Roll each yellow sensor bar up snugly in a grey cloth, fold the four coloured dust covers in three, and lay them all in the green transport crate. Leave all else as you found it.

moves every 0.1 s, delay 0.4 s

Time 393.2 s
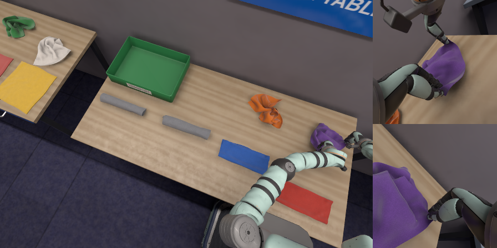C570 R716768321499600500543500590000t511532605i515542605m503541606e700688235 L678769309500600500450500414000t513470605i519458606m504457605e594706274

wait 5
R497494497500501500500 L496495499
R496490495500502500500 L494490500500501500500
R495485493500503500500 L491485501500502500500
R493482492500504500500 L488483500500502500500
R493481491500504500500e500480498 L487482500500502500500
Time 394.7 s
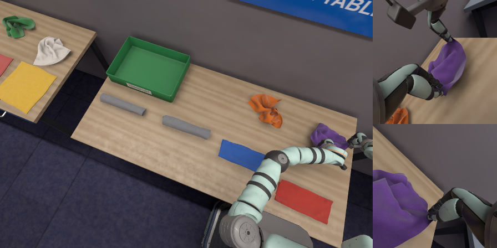C570 R713761317500600500549500587000t511532605i515542605m503541606e702679233 L673761310500600500447501415000t513470605i519458606m504457605e587702281

R492482491499504500500 L489482500500502500500
R493482491500504500500 L488481500500502500500
R493482491500504500500e502490495 L488482500499502500500
R493482491499505500500e505495493 L489482499499502500500
R492482491499505500500 L489482499500502500500
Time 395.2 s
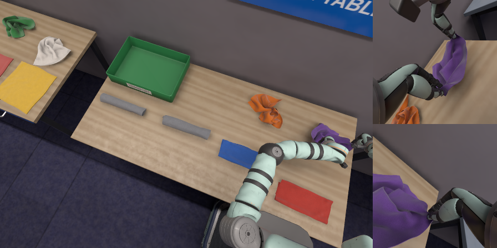C570 R710750313500600500556500583000t511532605i515542605m503541606e703667229 L667750310500600500443500418000t513470605i519458606m504457605e579695288

R492481491500504500500 L489481499500502500500
R492482490500504500500 L489482499500502500500
R493482490500505500500 L489482499500502501500
R493481491500505500500 L489482499500502501500
R492481491499504500500 L489482499500502500500
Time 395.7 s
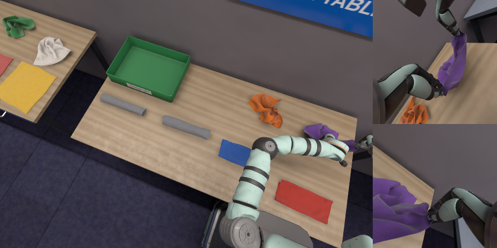C570 R707742309500600500563500578000t511532606i515542605m503541606e704662225 L662742310500600500441500420000t513470605i519458606m504457605e573691291

R492482491499504500500 L490482498500502500500
R492482491500505500500 L490482498499502500500
R493482491500505500500 L490482499499502500500
R493482491499504500500 L491481498500502500500
R493481491499504500500 L492481499
